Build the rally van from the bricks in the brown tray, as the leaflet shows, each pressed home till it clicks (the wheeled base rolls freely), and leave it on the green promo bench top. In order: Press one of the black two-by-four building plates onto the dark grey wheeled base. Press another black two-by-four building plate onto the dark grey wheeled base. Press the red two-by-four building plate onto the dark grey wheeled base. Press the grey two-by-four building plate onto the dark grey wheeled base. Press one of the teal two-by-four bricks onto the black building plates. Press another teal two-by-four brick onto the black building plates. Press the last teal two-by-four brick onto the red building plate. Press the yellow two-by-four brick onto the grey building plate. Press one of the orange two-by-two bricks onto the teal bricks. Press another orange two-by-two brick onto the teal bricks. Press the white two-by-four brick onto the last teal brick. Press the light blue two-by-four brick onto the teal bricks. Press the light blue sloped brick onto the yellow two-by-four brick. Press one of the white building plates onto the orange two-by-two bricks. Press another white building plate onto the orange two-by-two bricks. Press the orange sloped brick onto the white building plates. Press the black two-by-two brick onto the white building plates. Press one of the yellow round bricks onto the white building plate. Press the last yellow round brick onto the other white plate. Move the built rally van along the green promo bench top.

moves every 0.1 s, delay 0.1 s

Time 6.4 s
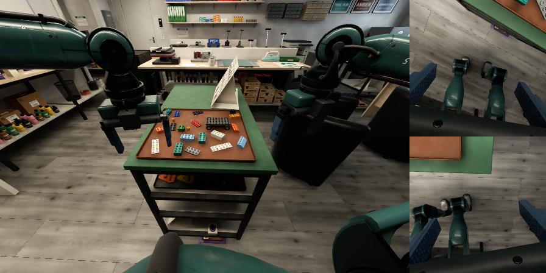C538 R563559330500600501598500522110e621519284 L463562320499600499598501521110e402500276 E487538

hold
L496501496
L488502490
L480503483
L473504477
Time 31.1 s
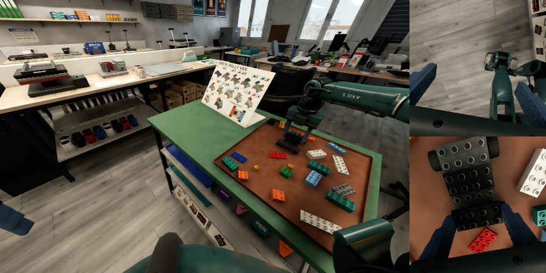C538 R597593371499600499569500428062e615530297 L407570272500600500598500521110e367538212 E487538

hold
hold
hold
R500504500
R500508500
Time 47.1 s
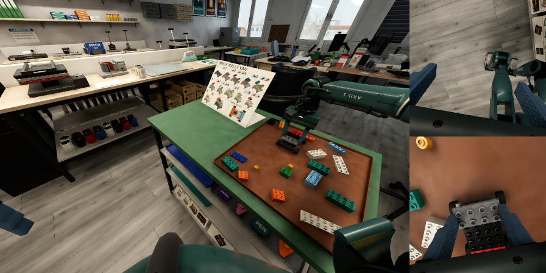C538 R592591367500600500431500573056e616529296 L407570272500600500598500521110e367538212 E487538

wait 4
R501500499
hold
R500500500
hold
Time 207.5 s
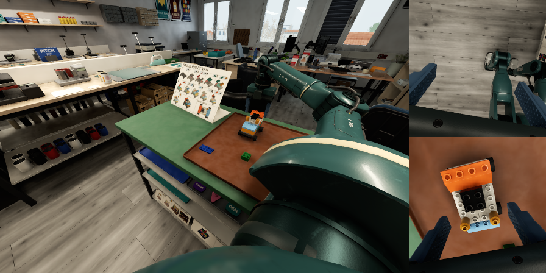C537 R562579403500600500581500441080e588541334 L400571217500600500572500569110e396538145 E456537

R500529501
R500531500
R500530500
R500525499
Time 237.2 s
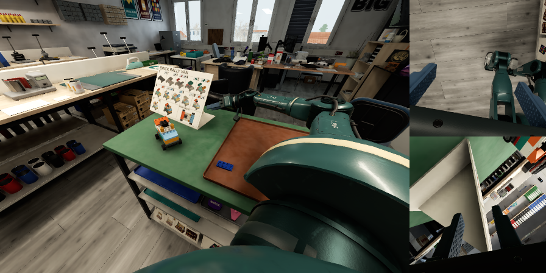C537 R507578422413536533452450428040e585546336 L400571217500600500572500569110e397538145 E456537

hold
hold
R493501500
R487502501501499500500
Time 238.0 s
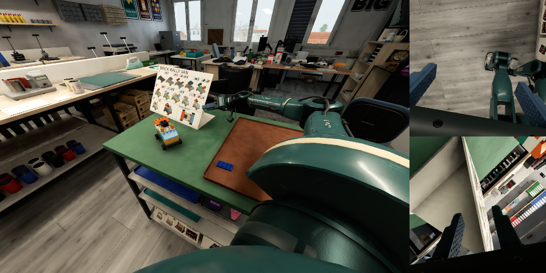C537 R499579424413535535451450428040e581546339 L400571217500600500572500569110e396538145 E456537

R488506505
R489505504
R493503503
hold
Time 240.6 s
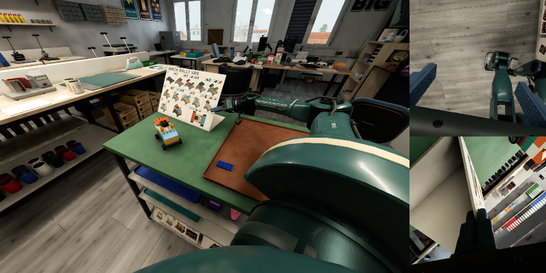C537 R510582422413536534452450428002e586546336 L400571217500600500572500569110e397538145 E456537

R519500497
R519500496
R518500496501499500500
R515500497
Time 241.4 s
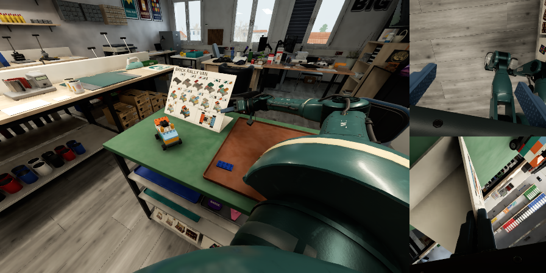C537 R523582419412536532453450427002e591543332 L400571217500600500572500569110e397538145 E456537

hold
R500500500501500500537
hold
hold
hold
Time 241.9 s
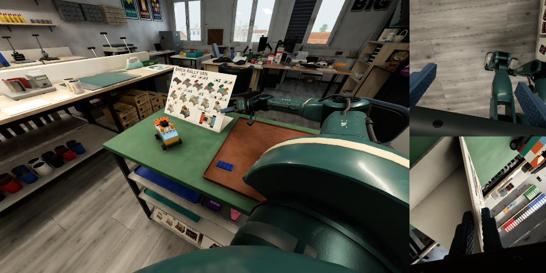C537 R523582419412535532453451427017e591543332 L400571217500600500572500569110e396538145 E456537

hold
hold
hold
hold
R504498499
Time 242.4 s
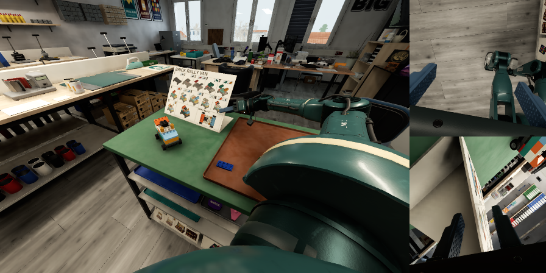C537 R523582419412535532453451426039e591542332 L400571217500600500572500569110e397538145 E456537

R512495496
R520492493
R526489490
R529483489499500500530
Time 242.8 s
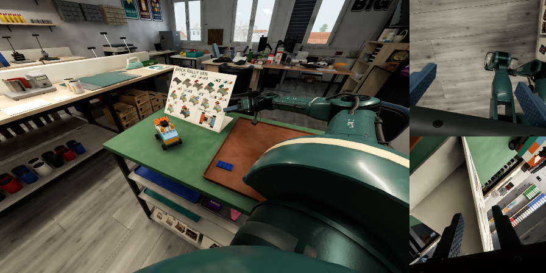C537 R529580417412535532453451426039e593541329 L400571217500600500572500569110e396538145 E456537

R530476489
R528470490
R525466491
R520469493
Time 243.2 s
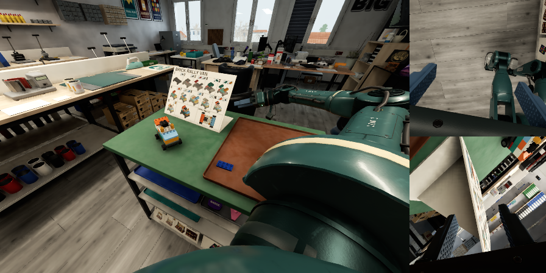C537 R541569412412536532453451427062e599535322 L400571217500600500572500569110e396538145 E456537

R514477495e506496491
R509487497e504500494
R504494499
hold
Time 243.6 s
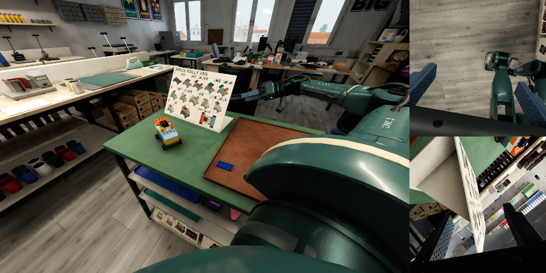C537 R547560410412536532453451427069e602532318 L400571217500600500572500569110e396538145 E456537

hold
hold
hold
hold
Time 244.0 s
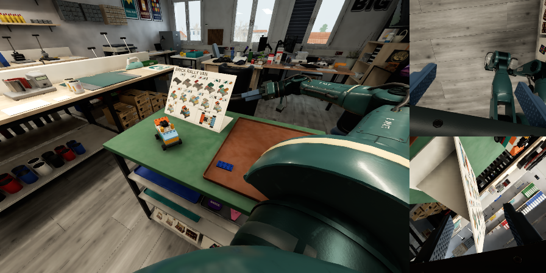C537 R547560410412536532453451427069e602532318 L400571217500600500572500569110e397538145 E456537

hold
hold
hold
hold
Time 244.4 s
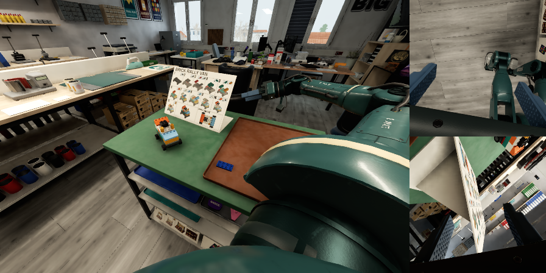C537 R547560410412536532453451427069e602532318 L400571217500600500572500569110e397538145 E456537

done
